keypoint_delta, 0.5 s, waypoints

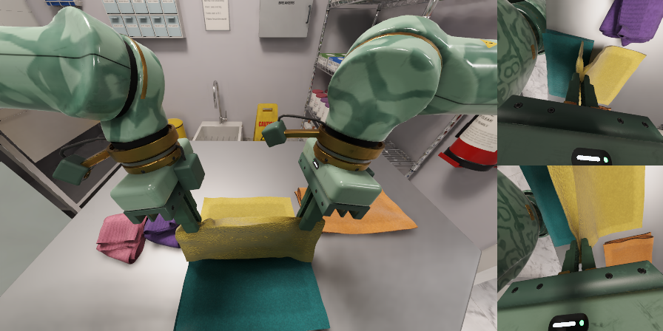R 94 242 152, -15 98 -10, 0 10 99, 7. L -91 239 146, 17 98 -9, 1 9 100, 5. Base. Head 0 40. Camera 1223, 0 64 77, 100 0 0

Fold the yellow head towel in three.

R501515552496492475496497465 L497513553503497471504493481 B500500500
